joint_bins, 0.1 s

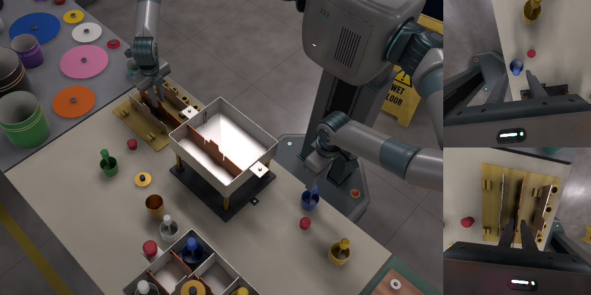R joints 84 67 -102 109 -96 77 -47, 505 -424 885, -7 0 -100, -100 0 7, 20. L joints 105 43 -120 140 -99 69 5, 403 198 954, 1 0 -100, 100 0 1, 50. Torso joints 755. Base. Camera 1089 481 2111, -40 -40 -82, -71 70 1

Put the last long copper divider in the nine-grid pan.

128 128 128 128 128 128 128 0 128 128 128 128 128 128 128 99 128 128 128 128
